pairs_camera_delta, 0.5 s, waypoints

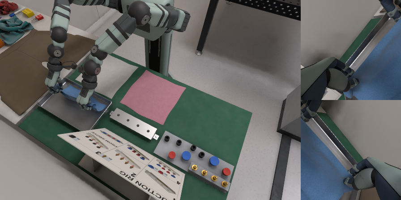R -456 -51 898, 2 52 86, -50 75 -44, 2, tips 11 33 104, 18 44 106, 3 53 106, -10 42 103. L -302 25 849, 1 53 85, 50 -74 46, 1, tips 12 -31 104, 17 -44 105, 3 -45 105, -11 -40 102. Base. Camera 802, -1 -52 -85

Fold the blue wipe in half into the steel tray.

R: position x=-15 y=+41 z=+12 rotation rx=+0.2 ry=+0.1 rz=+0.5 grip=-2 thumb thumb_x=+2 thumb_y=+2 thumb_z=-1 index index_x=+0 index_y=-3 index_z=-1 middle middle_x=+0 middle_y=+0 middle_z=+0 ring ring_x=+0 ring_y=+0 ring_z=+0 | L: position x=-16 y=+40 z=+12 rotation rx=+0.4 ry=+0.4 rz=+0.4 grip=-1 thumb thumb_x=+0 thumb_y=-1 thumb_z=+0 index index_x=+1 index_y=+0 index_z=+0 middle middle_x=+0 middle_y=+0 middle_z=+0 ring ring_x=+0 ring_y=-1 ring_z=+0 | base forward=+0 left=+0 turn_left=+0.0
